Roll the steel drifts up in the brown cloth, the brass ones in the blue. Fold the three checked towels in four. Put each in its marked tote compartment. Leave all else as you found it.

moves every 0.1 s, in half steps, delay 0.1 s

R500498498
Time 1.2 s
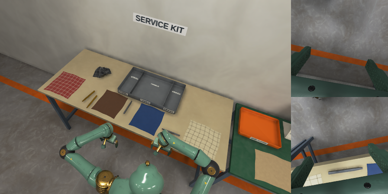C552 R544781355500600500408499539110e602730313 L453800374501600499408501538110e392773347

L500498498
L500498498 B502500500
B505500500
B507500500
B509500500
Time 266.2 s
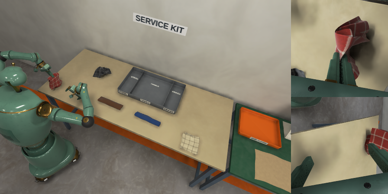C552 R357797483437574525429433520110e413772403 L303791528544588483419547534003e208744537

R500500500 L468528511
L468532511
L468534511502500502500
L470538509501500504500
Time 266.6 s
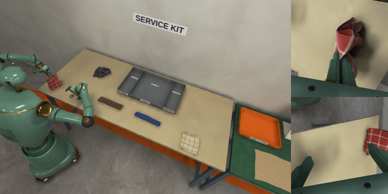C552 R357797484437574525429433520110e413772403 L296798531543589484418546534003e201749537

L470538509501500506500
L472538510501500506500
L472536510503500509500
L474536510505500509500
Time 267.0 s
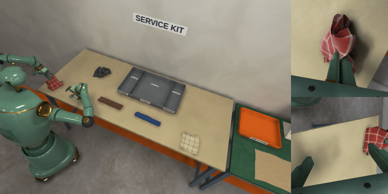C552 R357797484437574525429433520110e413772403 L290806533539591484416542535003e197754537

L474536508505500509500
L474534508506500515500
L474530508507500519500
L474528510509500522500
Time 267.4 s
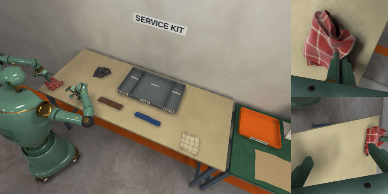C552 R357797484437574525429433520110e413772403 L285814536531594488413533537003e195756537

L474526508509500522500
L485514506
hold
L498500500
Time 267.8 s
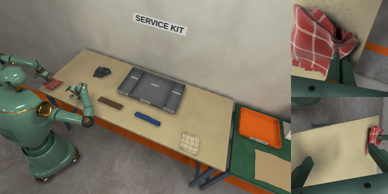C552 R357797484437574525429433520110e413772403 L281818537520598492410521538003e198754537

hold
hold
R473504516498502502490
R446508534497504504480
R435510540497504504500
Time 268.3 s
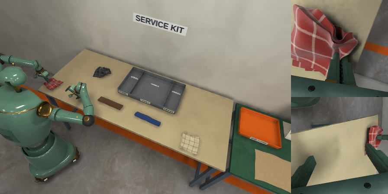C552 R353798486437574524429433522090e413771405 L281818537520598492410521538003e198754537

R435510540497504504490e507470568
R437510541497504504500e503466571
R435510540497506504490e501472573
R435510540497506506500e496478574
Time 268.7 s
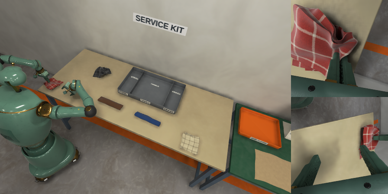C552 R340800495436573524432432525070e415764420 L281818537520598492410521538003e198754537

R437510541497506506490e490478577 Le502492498
R437508541499506504500e486480577
R435510538499504504493e482480578
R440518535
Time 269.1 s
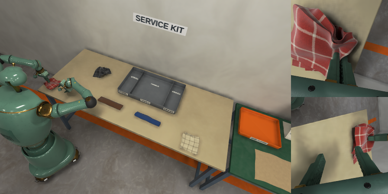C552 R326803504435571525435430529053e413759438 L281818537520598492410521538003e198753537

R444528532500502502494
R447530528
R447530528502500500493
R447530528
